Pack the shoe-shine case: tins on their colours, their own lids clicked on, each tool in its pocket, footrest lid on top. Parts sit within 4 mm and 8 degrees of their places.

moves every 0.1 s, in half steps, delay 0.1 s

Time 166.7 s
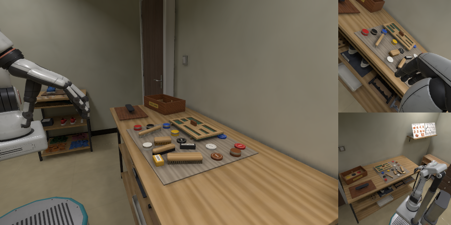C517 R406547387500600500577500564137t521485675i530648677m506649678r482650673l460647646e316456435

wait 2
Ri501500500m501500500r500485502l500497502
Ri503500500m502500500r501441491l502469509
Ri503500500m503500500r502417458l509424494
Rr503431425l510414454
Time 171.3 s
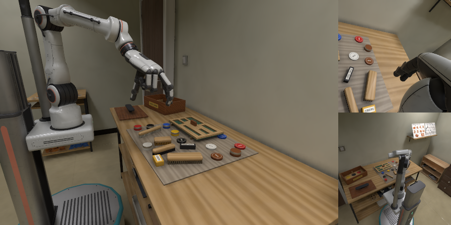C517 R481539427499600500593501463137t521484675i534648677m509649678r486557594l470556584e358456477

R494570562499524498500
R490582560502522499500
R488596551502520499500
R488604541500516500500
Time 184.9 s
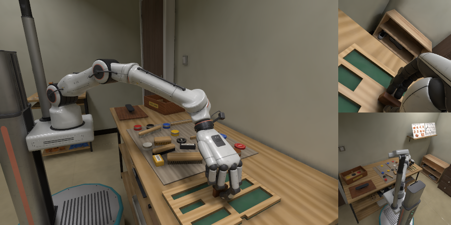C517 R544598368500600497546497411024t522544676i533589678m509589678r486557594l469556583e433512441

R506452518502498499500
R511458524502498496500
R510474523
R506490515502498499500
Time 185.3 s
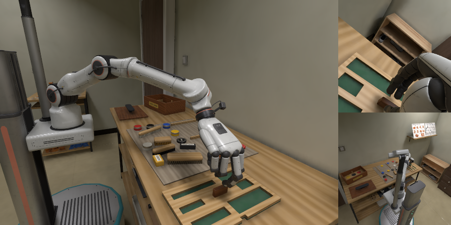C517 R546589372502600497546497411024t522544676i533589678m509589678r486557594l469555585e432509442

R503496508
hold
hold
Rt499498501i500503501m499499500
Rt499486503i499517503m498491494
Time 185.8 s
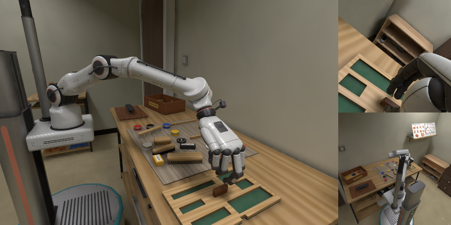C517 R547589373502600498547497412024t522544676i533589678m509589678r486557594l469555585e432509443

Rt500469504i495537503m498474467
Rt501453500i492544499m500475445
Rt501461497i493540495m501485445
Rt500471495i493523495m501498464
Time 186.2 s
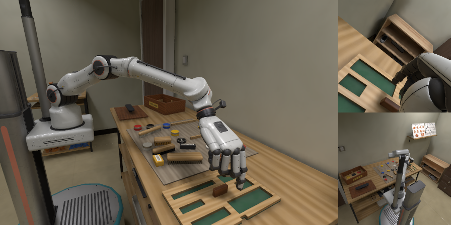C517 R547589373502600498547497412071t521504679i527632680m508562631r486557594l469555585e432508443

Rm501500484
Rm500501494
hold
R499496506t500503501i499491502
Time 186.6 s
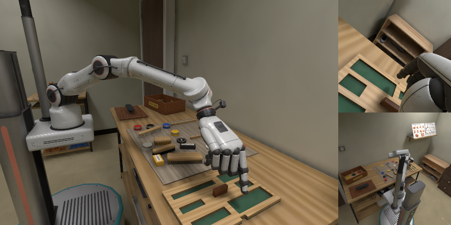C517 R547589373502600498547497412100t521484675i522648676m509562606r486557594l469555585e432508443

R505496516500498497500t500508502i499485502
R514496532502496496500t500511501i500484501
R528496557504494495500t500512501i500489500
R539498576504494492500t500510500i500490500
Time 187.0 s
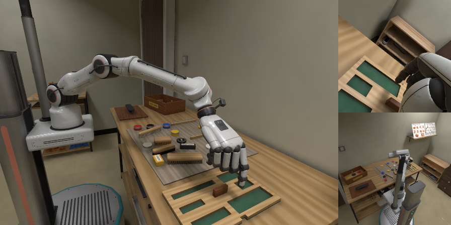C517 R550589378504600499549497413081t521494677i521631678m508562606r486557594l469555585e432507444

R545500586506492491500t500510500i500489500
R546500588507490490500t500510500i500489500
R547500590509490488500t500509500i500489500
R546500591510492490500t500509500i500489500
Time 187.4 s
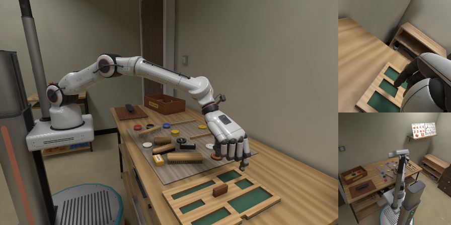C517 R561589397511599504554498416062t521507677i521618678m508562606r486557594l469555585e434507451

R544502589508492491500t500509500i500495500
R547504590507490490500t500509500i500495500
R548506587509490488500t500509500
R545510584510492490500t500499500i500498500
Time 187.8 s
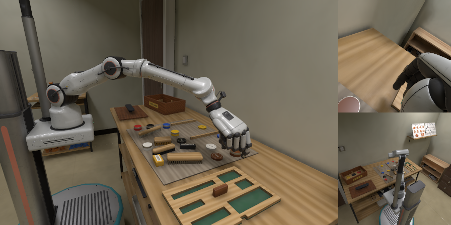C517 R572590417517598511560499420046t521518677i521609678m508562606r486557594l469555585e438510457

R538512574508494491500t501506499i501490499m501500498r500500499l501500499
R530514560505494494500t500502500i500499500m501500500r499500500l501500500
R519514538504496495500t500505500
R509514518t499503500m500500501r500500501
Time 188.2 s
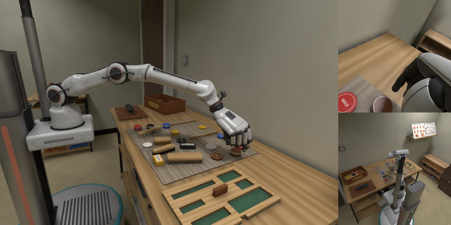C517 R580594433521596517564500423039t522523677i522605678m509562605r486557593l470555584e441516462

R502506506
hold
hold
hold
R496508501502500499500
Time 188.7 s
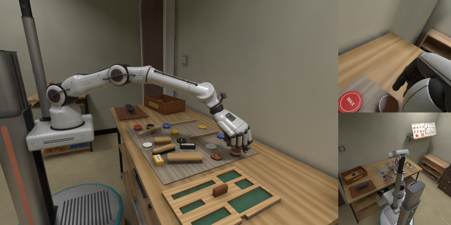C517 R581596434522596517564499423038t521525677i522607678m509562606r486557594l470555585e442518462

R495518504
R495524504
R497520502
R497510500
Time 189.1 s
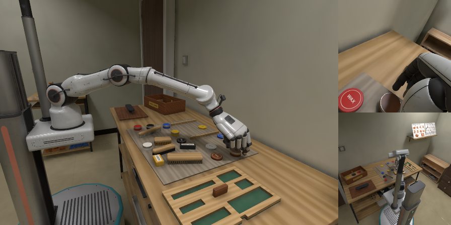C517 R581599434522596518564500423038t521525677i522607678m509562606r486557594l470555585e442518462

R497500500
hold
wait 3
R497496502
hold
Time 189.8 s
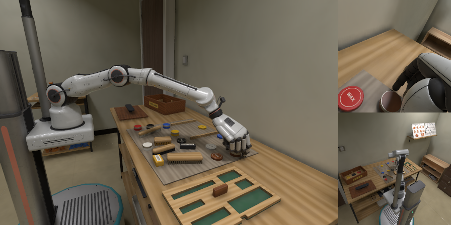C517 R581601434522596518564500423038t521525677i522607678m509562606r486557594l470555585e442519462

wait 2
Rt500506500i500494500
hold
Rt500505500i500494500
Rt500504500i499494500
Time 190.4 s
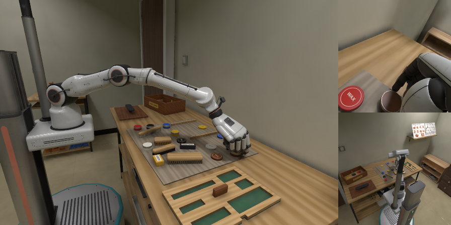C517 R581601435522596518564500423032t521530677i522603678m509562606r486557594l470555585e442518462

Rt500504500i499494500
Rt501505499i501494499m500500499r500501499l500500499
Rt501510498i502489497m500500496r500500496l500501497
Rt501515497i502485496m500499495r500500496l501500496
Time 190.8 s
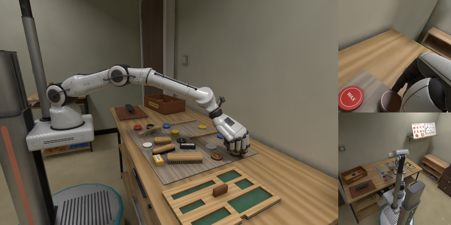C517 R581601435522596518564500423029t521531677i522600679m509562605r486557593l470555584e442518462

Rm500500495r500500496l501501496
Rt501516497i501485497m500500495r500500496l501501496
Rm500500495r500500496
Rm500500496r500501496l500501497
